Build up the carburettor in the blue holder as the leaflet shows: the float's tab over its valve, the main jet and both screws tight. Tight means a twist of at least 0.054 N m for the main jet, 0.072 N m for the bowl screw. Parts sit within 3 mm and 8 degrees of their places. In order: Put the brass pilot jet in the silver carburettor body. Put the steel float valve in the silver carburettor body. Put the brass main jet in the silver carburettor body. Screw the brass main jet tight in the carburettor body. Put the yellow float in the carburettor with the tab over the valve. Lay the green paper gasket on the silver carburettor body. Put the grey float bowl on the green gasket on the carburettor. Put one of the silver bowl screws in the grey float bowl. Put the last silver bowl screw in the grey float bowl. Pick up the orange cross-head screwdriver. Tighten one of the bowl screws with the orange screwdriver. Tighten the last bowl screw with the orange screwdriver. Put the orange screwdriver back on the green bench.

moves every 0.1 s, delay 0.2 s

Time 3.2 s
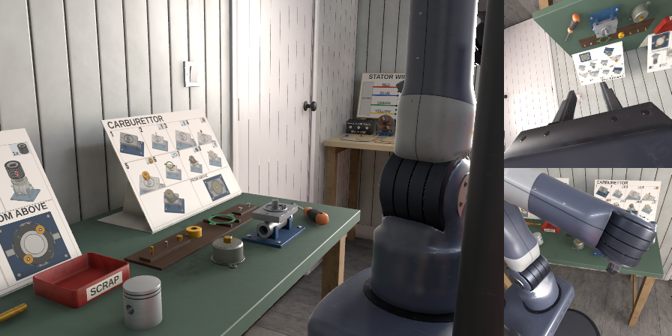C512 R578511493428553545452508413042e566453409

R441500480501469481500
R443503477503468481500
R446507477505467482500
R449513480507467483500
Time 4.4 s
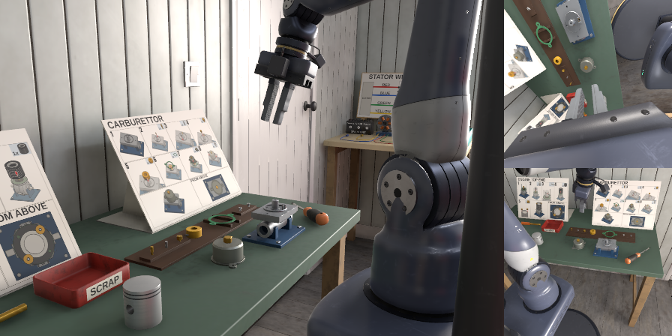C512 R511528474473596491584519449017e568453407

R454536493515466496500
R453538494515466497500
R452540495514466498500
R452541495514467499500
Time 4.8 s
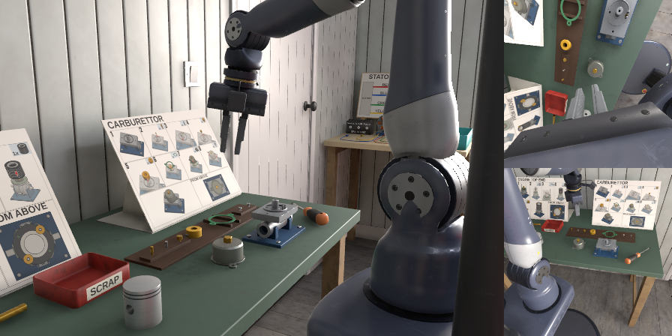C512 R488545470486599504599514508017e558454417

R452542494513469500500
R452541494512472501500
R452541494510474502500
R460537495508479502500
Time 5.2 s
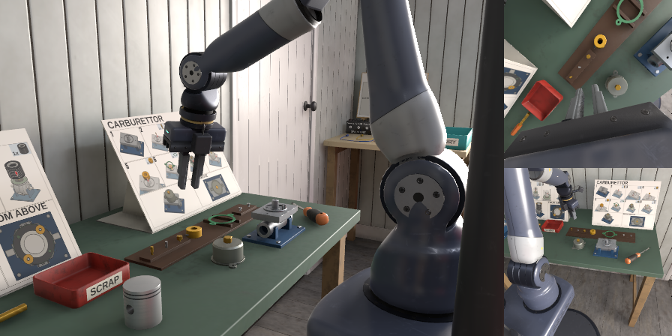C512 R469561468484597515586506550017e542458424

R470531497506486502500
R484522498503492501500
R496512499
R501505500
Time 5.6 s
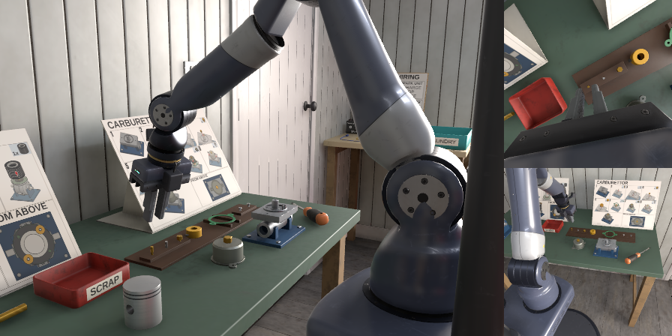C512 R451578466476595521566500575017e525465428

hold
hold
hold
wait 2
R502499500
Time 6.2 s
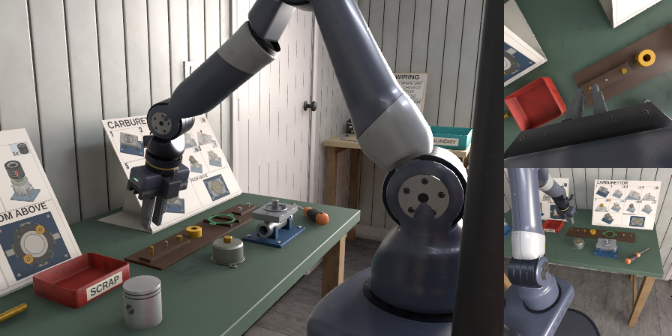C512 R450580466476595521565500576017e522467429

hold
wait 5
R499506501
R497513502
R498514501
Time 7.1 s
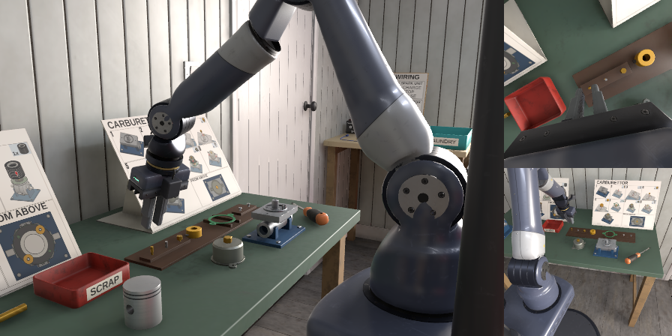C512 R450580466476595521565500576017e523467429

R500511500
R501509500
R501508500
R501507500
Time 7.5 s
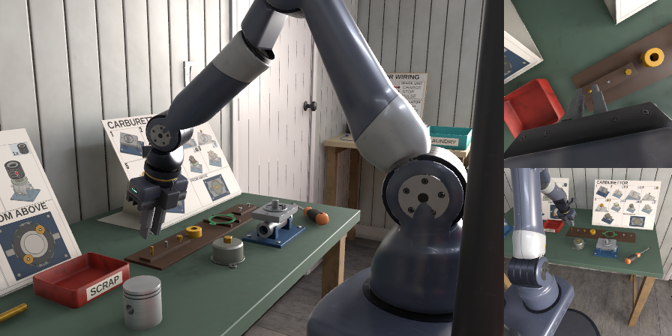C512 R449586466476595521565500576017e519469430

R501508500
R501508500
R501507500
R501506500500500501500
